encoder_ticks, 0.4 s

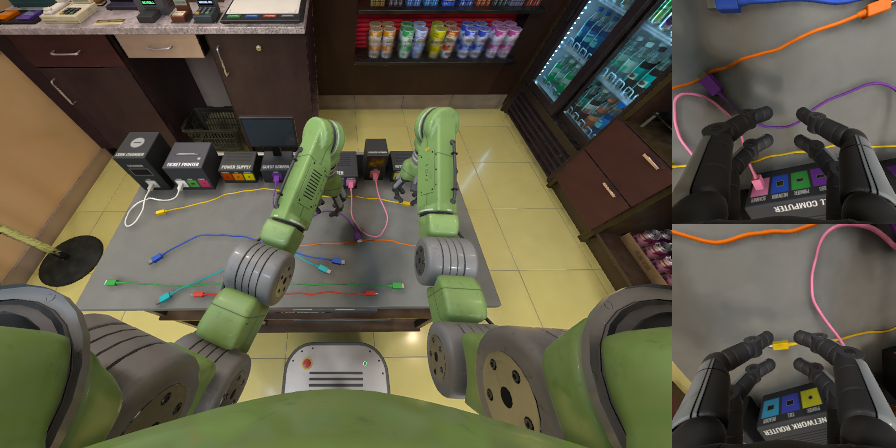R joints 4 14 54 47 116 153 40, 580 -227 67, -1 0 -100, 31 95 0, 22, tips 18 -19 146, 18 19 146, -18 19 147, -18 -19 146. L joints -20 5 74 29 126 140 41, 537 28 69, -2 0 -100, 27 96 0, 25, tips 18 21 147, 18 -20 146, -18 -20 146, -18 20 146. Torso joints 650. Base. Head 0 58. Camera 103 0 671, 53 0 -85, 0 -100 0
2088,2202,2657,2583,3365,3791,2507,22,18,-19,146,18,19,146,-18,19,147,-18,-19,146,1816,2107,2889,2379,3483,3642,2509,25,18,21,147,18,-20,146,-18,-20,146,-18,20,146,650,0,0,2048,2048,2708

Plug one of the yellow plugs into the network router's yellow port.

2086,2210,2635,2593,3374,3784,2659,22,18,-19,146,18,19,146,-18,19,147,-18,-19,147,1806,2093,2908,2368,3488,3632,2378,25,18,21,147,18,-20,146,-18,-20,146,-18,21,146,653,0,0,2048,2046,2707
